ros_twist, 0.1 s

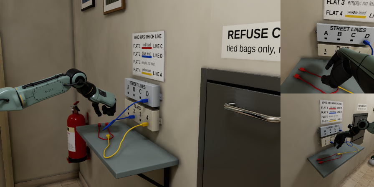R 533 282 113, 0 52 -86, 100 1 1, 13, tips 20 34 148, 20 79 150, 8 53 90, -13 49 80. Camera 428 -977 434, 21 96 -18, 98 -22 0

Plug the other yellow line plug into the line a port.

twist: {linear: {x: -0.016, y: 0.027, z: -0.193}, angular: {x: 0.10, y: -0.03, z: -0.11}}
gripper: {position: 0.013}
thumb: {thumb_x: 0.000, thumb_y: 0.000, thumb_z: 0.000}
index: {index_x: 0.000, index_y: 0.000, index_z: 0.000}
middle: {middle_x: 0.000, middle_y: 0.000, middle_z: 0.000}
ring: {ring_x: 0.000, ring_y: 0.000, ring_z: 0.000}
